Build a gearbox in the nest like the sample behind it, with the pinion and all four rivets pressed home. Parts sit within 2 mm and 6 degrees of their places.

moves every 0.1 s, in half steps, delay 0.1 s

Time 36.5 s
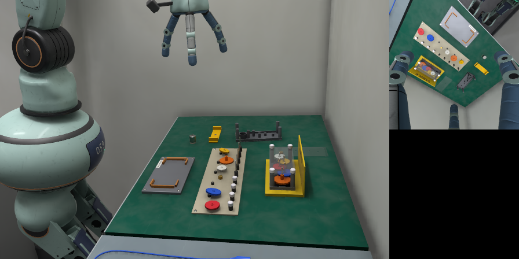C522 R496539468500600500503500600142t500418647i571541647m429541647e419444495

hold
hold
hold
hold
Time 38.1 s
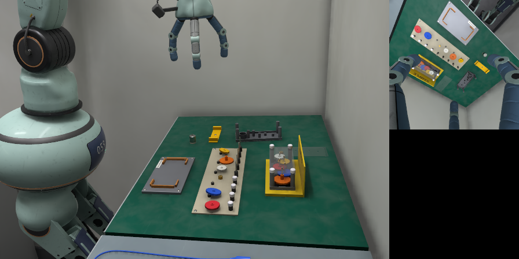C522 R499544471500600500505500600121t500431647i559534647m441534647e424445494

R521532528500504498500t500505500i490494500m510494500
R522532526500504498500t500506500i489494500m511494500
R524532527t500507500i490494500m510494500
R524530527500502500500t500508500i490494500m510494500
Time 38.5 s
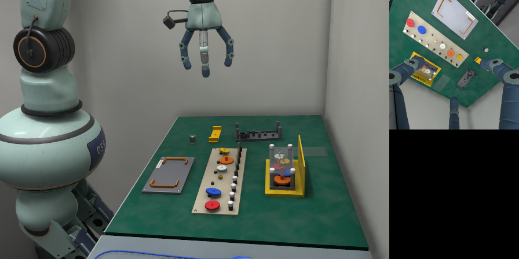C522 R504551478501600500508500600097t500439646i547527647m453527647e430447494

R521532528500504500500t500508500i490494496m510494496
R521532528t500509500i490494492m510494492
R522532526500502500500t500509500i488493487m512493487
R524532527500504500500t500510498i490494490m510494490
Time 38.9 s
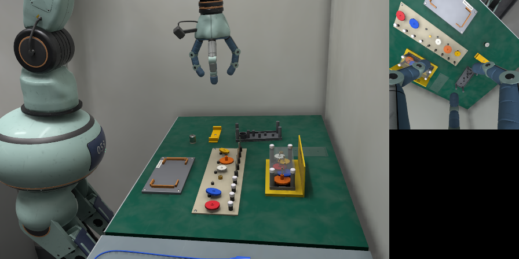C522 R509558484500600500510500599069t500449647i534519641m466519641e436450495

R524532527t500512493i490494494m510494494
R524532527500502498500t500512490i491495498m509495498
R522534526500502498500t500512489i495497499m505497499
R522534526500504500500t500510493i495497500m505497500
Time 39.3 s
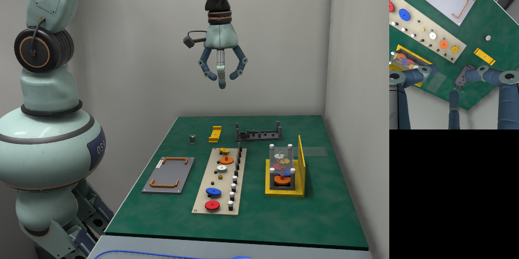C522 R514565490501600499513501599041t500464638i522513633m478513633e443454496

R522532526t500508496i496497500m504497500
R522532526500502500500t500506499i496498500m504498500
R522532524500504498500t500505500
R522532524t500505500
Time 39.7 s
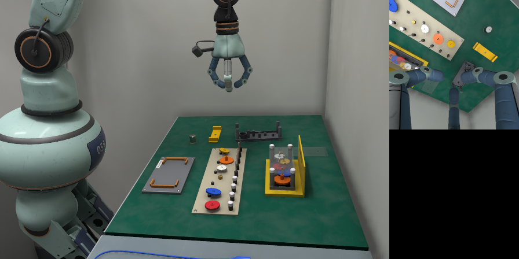C522 R519572495500600499515501599027t500475633i517510633m483510633e450458498

R522534526502502500500t500504499i498499499m502499499
R522534526t500506497i494496496m506496496
R522534524500504500500t500502499i498499499m502499499
R522534524t500504498i495497497m505497497
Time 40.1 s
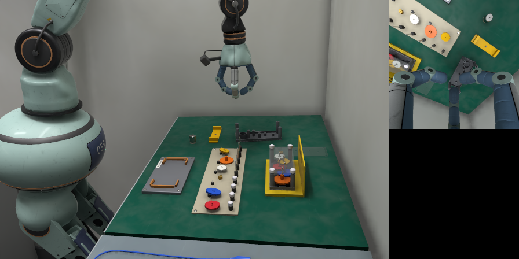C522 R524580501500600500517500599017t500481631i513508631m487508631e456464500

R522534524500502498500t500500501i504502502m496502502
R520534524500502498500i504502502m496502502
R522534526500504500500t500499502
R522534526500504500500
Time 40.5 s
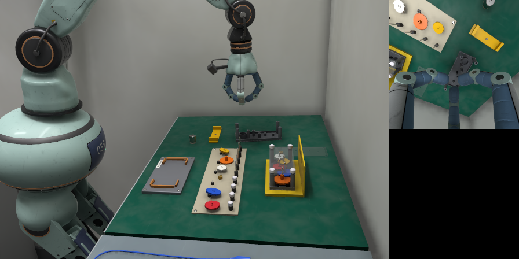C522 R528588507500600500519500598020t500482632i515509632m485509632e462470503

R520534524
R520536524500502500500
R518536522500504500500
R518536522500504498500
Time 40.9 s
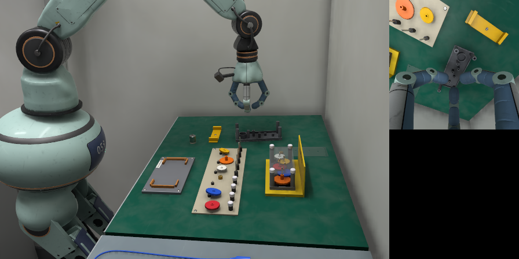C522 R533595512500600499521501598022t500481633i516509632m484509632e468476506

R517538519500504498500
R512536514
R507530507500502500500
R502518502
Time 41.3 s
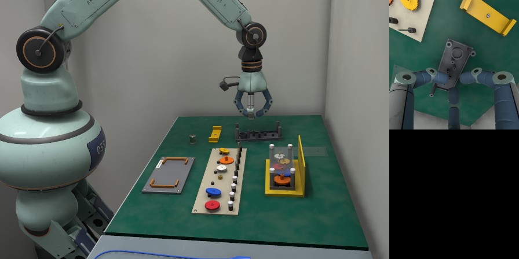C522 R536603516500600499524501597022t500481633i516509632m483509632e472482508

hold
hold
hold
R498514498502502500500
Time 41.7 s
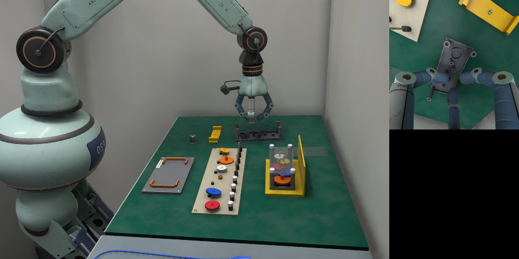C522 R536605516500600499524501597022t500481633i516509632m483509632e472483508

R497530495
R499538496
R500538498500500498500
R500532500
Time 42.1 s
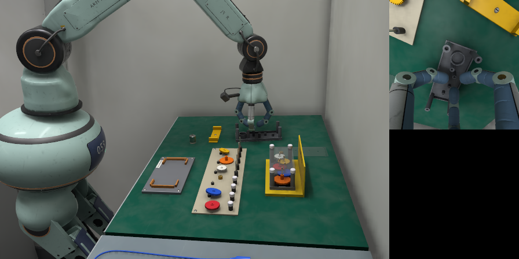C522 R536612515500600500525500597022t500481633i516509632m483509632e475487508

R500524500
hold
hold
R500500500
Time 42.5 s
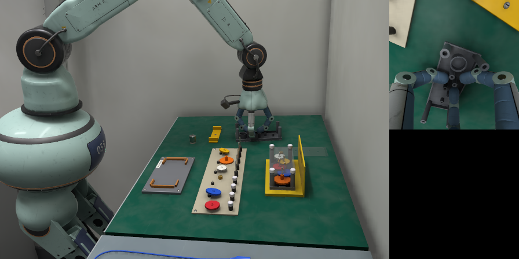C522 R536615515501600500525499597022t500481633i516509632m483509632e476489508

hold
Rt500506500i496498500m504498500
hold
Rt500506500i496498500m504498500
Rt500505500i496498500m504498500
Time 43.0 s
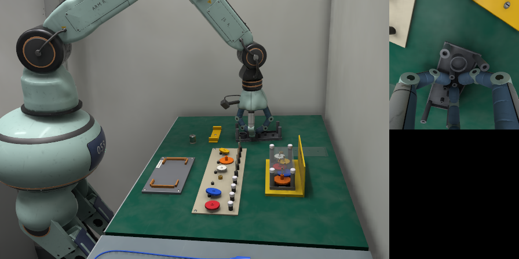C522 R536616515501600500525499597013t500487633i513508632m487508632e476489508

Rt500504500i496498500m504498500
Rt500504500i496497500m504497500
Rt500505500i496497500m504497500
Rt500501499i499499499m501499499
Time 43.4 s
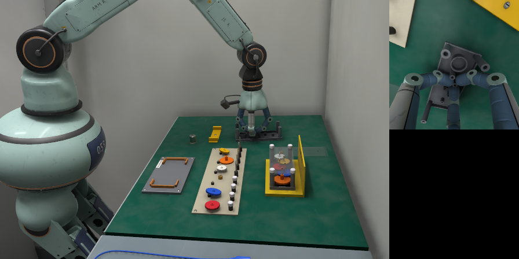C522 R536615515501600500525499597004t500492634i510505633m490505634e476489508

Rt500503497i496498496m504498496
Rt500505495i493496494m507496494
Rt500506495i491496493m509495493
hold
hold
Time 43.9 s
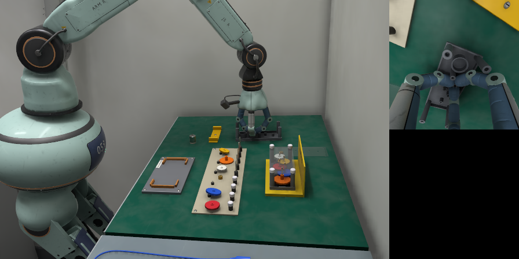C522 R536616515501600500525499597003t500492632i509505632m491505632e476489508

R498478500500504500500i493496495
R495454495500510500500t500505497
R479432482500526500500
R457422468500544500500
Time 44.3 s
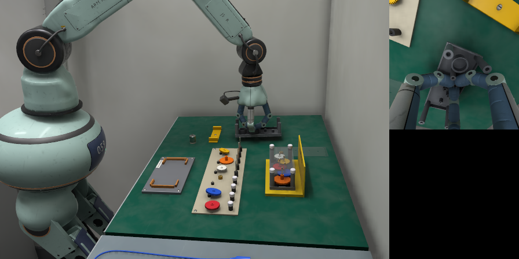C522 R535609514501600500531499595003t500492632i509505632m491505632e472482506

R437436454500554502500
R423458441500560502500
R419478434500560502500
R415492433500560502500
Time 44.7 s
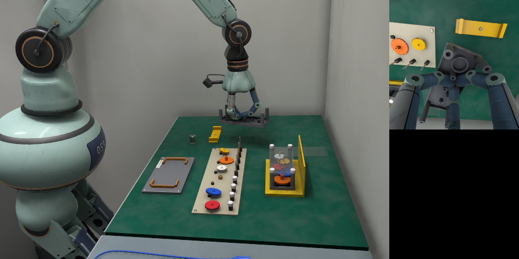C522 R520597503501600500567499574003t500492632i509505632m491505632e461468500

R413502433500560502500
R413508433500558500500
R413516433500558500500
R415522433500558502500
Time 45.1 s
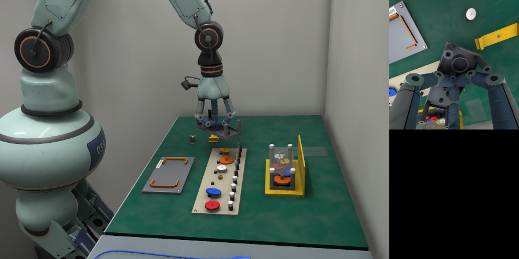C522 R501598488502600501593498537003t500492632i509505632m491505632e453461493

R418526436500558502500
R420532438500558502500
R425536443498558502500i492497495
R436538452498556502500
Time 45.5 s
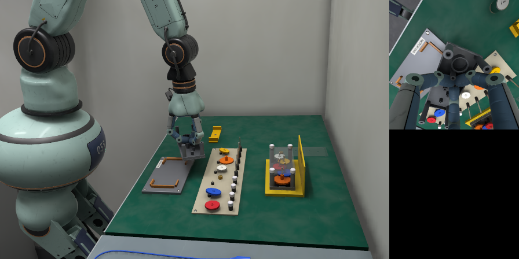C522 R483604474501600500600499493003t500492632i509505632m491505632e451461484

R457532468500544500500
R477524482500530500500
R491512492
R498502500498504500500
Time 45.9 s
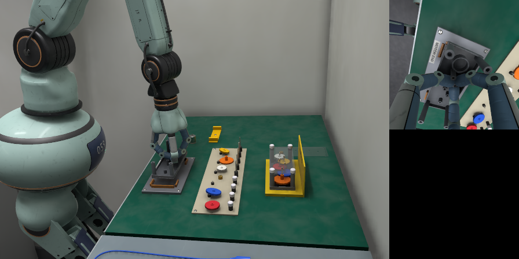C522 R475610468501600500593499464002t500492632i509505632m491505632e453464480

hold
R500500500
hold
R499504496500496500500
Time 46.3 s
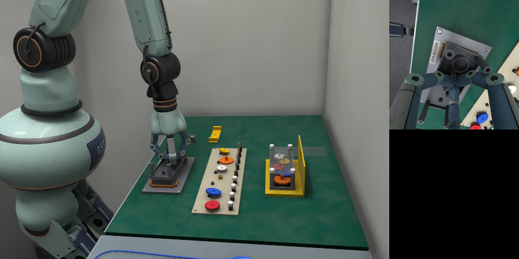C522 R475610468501600499593499464002t500492632i509505632m491505632e453464480

R499506494500492498500
R499508494500490498500
R499510494500490498500
R499512494
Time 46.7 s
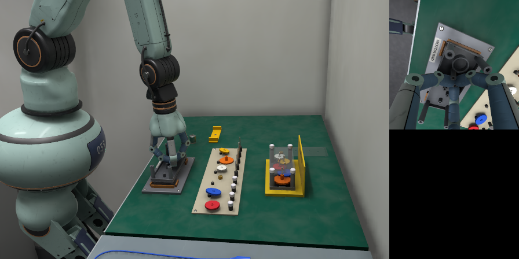C522 R475612466502600500595498469002t500492632i509505632m491505632e454465478

R498514498
R500510500
hold
hold
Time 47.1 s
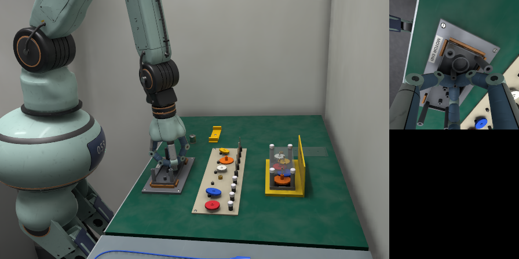C522 R475614466503600500596497471002t500492632i509505632m491505632e456467477

hold
Rt500502498i496498497m504498497
Rt500499500i499500500m501500500
Rt500498500i502501500m498501500
Rt500496500i504502500m496502500
Rt500491500i507504500m493504500
hold
Ri503502501m497502501
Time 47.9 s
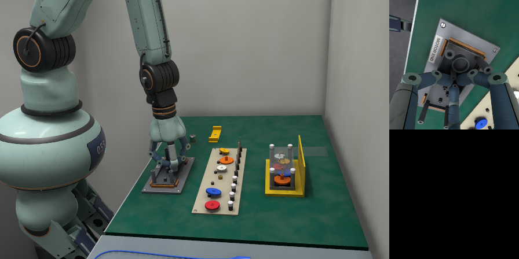C522 R475614466503600500596497471015t500485632i514508632m486508632e456467477

hold
hold
Rt500500501
R500494500
R500482500
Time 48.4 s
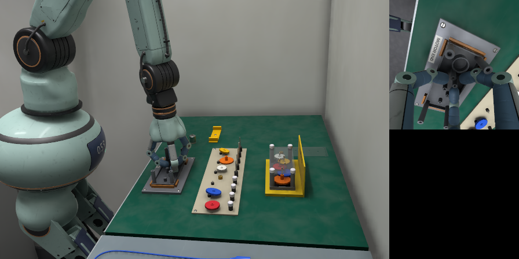C522 R475614466503600500596497471020t500482632i516509633m484509633e455466477

R498470500
R498462500
R498462500
R500470500
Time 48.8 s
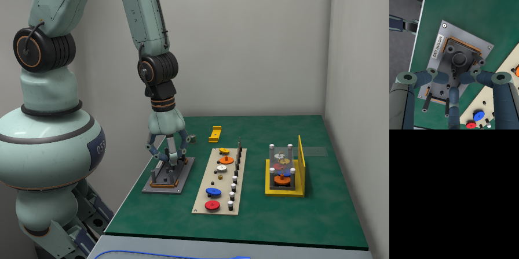C522 R475607466503600500596497471020t500482633i515509633m484509633e449461480

R500482500
hold
hold
hold
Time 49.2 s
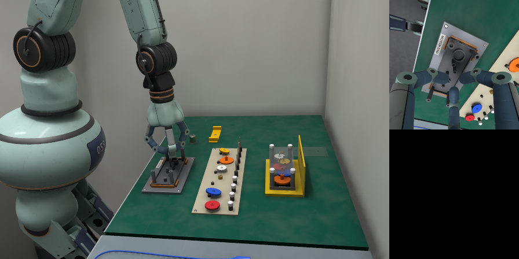C522 R475604466503600500596497471020t500482633i515509633m484509633e447459481

hold
hold
R502500502
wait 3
R503490515t500493500i506503500m494503500
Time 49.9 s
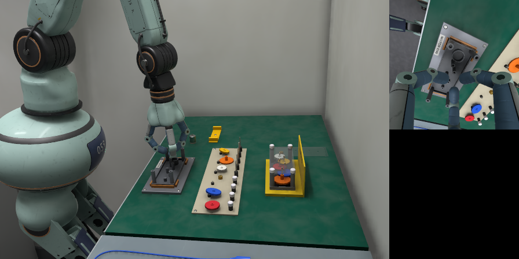C522 R475604466503600500596497471020t500482633i515509633m484509633e447459481

R508480532
R517480560i505503500
R525488584500498502500
R527496596
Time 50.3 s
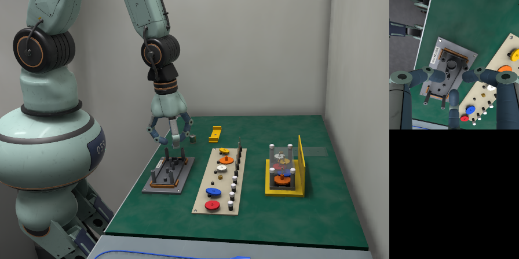C522 R478600478502600499596498471033t500475633i521512633m478512633e446457489

R529504599
R529510599502500500500
R527516596
R526520588502500502500
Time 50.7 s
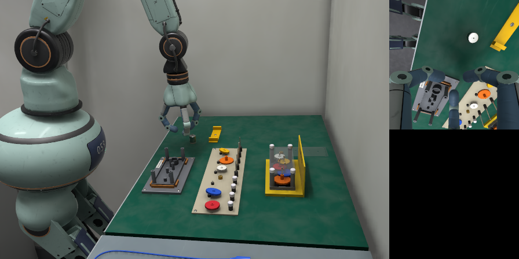C522 R484602500501600499596499472034t500475633i521512633m478512633e450459500

R521526575
R515526552
R509522528
R502514511
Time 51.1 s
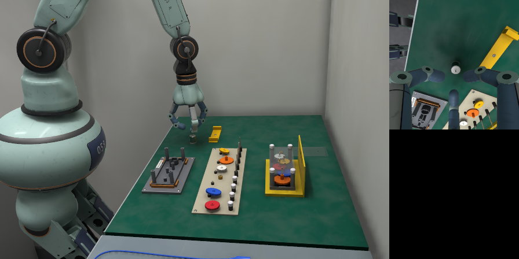C522 R488607512500600499596500472034t500475633i521512633m478512633e456464507

hold
hold
R500500500
R500502500
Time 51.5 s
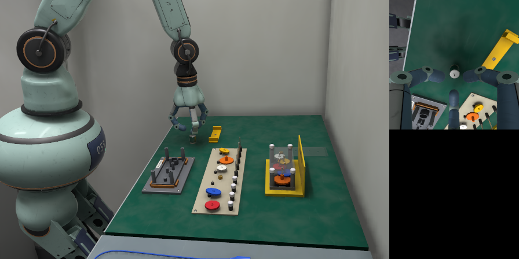C522 R488608512500600500596500472034t500475633i521512633m478512633e456464507

R500510502
R500520502
R500528502
R502530502
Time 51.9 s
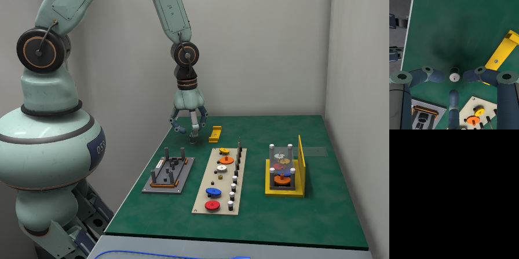C522 R488612513500600500596500472034t500475633i521512633m478512633e459467507

R500526500
R500518500
hold
R500502500
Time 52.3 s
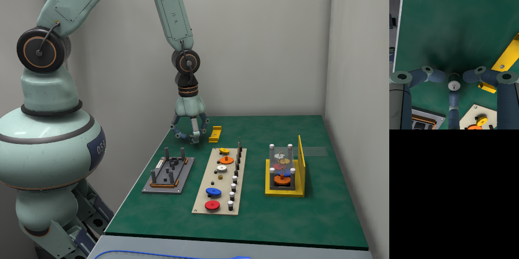C522 R488616513500600500596500472034t500475633i521512633m478512633e462470508

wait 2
Rt500506500i495497500m505498500
hold
Rt500506500m505497500
Rt500504500i495497500m505497500
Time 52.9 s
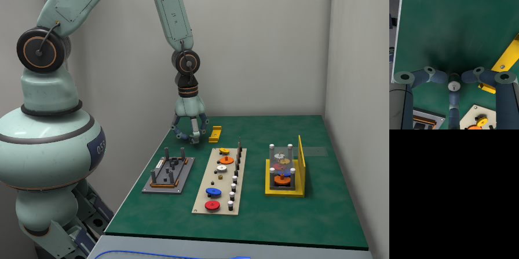C522 R488616513500600500596500472025t500480633i518510633m482511633e462470508

Rt500503500i495497500m504497500
Rt500503500i495497500m505497500
Rt500501500i499500500m501500500
Rt500501498i497498497m503498497
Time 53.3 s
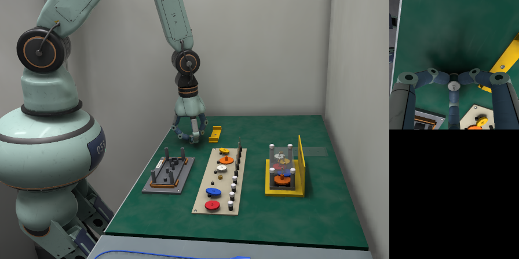C522 R488616513500600500596500472017t500483633i514508634m485508634e462470508

Rt500502497i495497496m505497496
hold
hold
Ri496498498m504498498
hold
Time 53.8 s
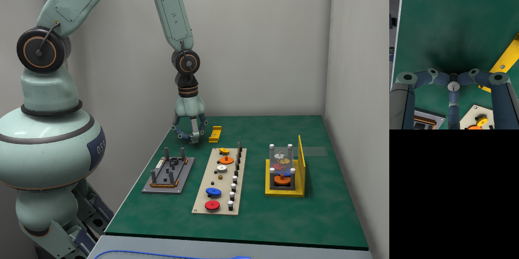C522 R488616513500600500596500472016t500483632i513507632m486508632e462470508

hold
R497482495500494500500
R495464485500488500500
R487456459500478500500
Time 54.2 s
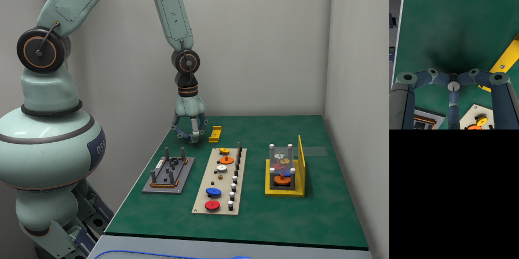C522 R487613512500600500597500475016t500483632i513507632m486508632e459467506

R478456433500468500500
R471460413500462500500
R469466405500462500500
R469476405500462500500
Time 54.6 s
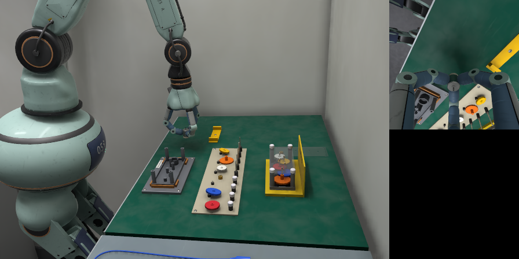C522 R482604497501600500600499498016t500483632i513507632m486508632e451459496

R472486409500462502500
R474498422498464502500
R479510437498468500500
R489524461500478500500
